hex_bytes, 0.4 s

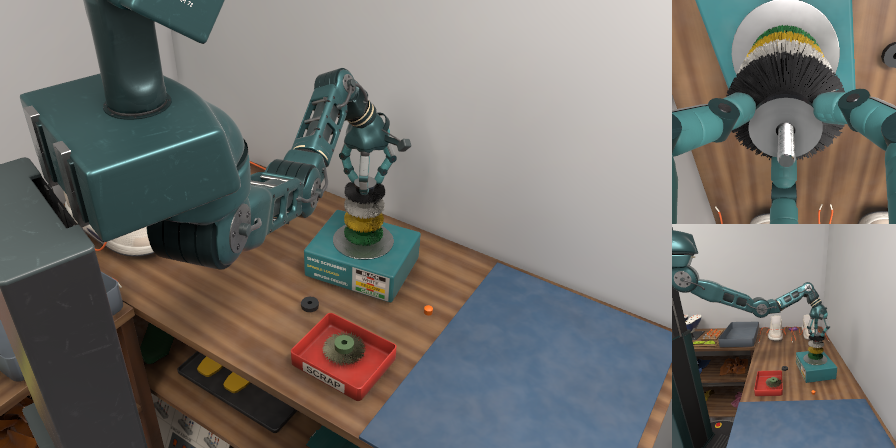R 66 811 1241, 0 100 0, -92 0 -39, 43, tips 0 -30 152, 26 15 152, -25 15 153. Base. Camera 1839, 0 60 80, 100 0 0

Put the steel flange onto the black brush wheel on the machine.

7F9804809800800800A328007B980285782780579D833805800800800
